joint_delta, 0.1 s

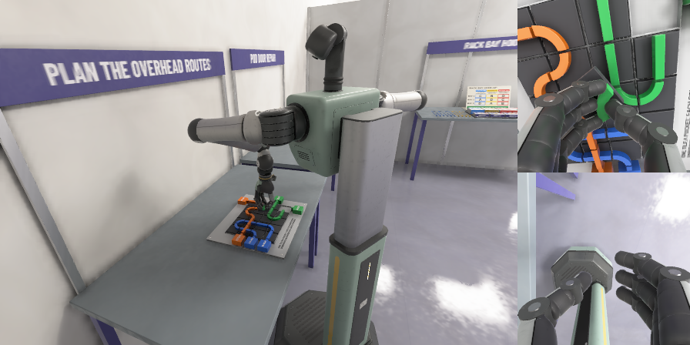R joints 102 99 -118 130 -82 -13 -110, 279 -458 963, -4 -4 -100, -62 -78 5, 26, tips 0 -23 145, 23 21 146, 0 21 146, -23 21 146. L joints 85 29 -118 131 -71 -25 -151, 318 133 899, 4 3 -100, -95 -32 -5, 6, tips 0 10 143, 23 -7 146, 0 -14 147, -23 -7 146. Torso joints 837. Base. Camera -557 706 1550, 77 -48 -41, -55 -83 -6

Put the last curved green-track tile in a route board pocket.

R502502503502495503501501t500500500i500500500m500500500r500500500 L512378493474517517443494t500482491i500511495m500512495r500510496 T498 B500500500
